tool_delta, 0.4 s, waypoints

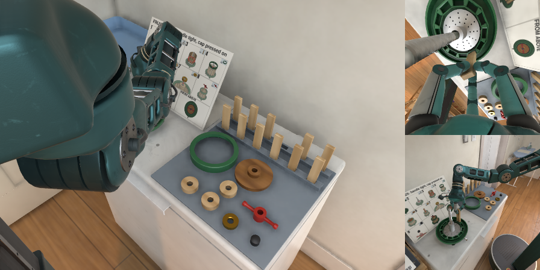R -179 629 818, -7 100 4, 98 8 -20, 9, tips 0 -15 152, 10 6 152, -11 7 152. Base. Camera 789, 1 71 71, 100 -1 0

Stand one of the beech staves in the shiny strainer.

R501502521500500501491t500506497i495498497m508494495 B500500500
